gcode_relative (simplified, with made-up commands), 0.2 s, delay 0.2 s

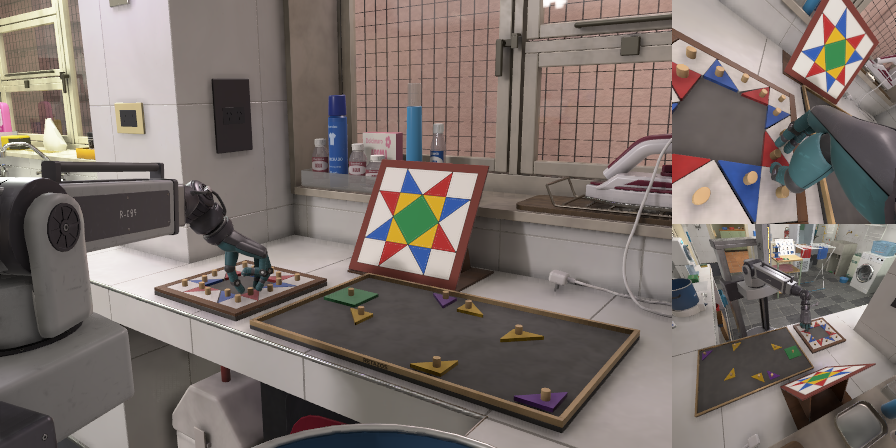R 638 65 904, 2 0 -100, 81 -59 2, 22, tips 15 29 122, 24 66 123, 6 66 122, -8 32 78, -18 33 70. Base. Camera -388 -659 1307, 87 44 -21, 44 -90 -3

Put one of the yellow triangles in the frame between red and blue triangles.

G91 G1 X2.4 Y-13.5 Z9.8 A-0.3 B0.3 C1.5 S22.6
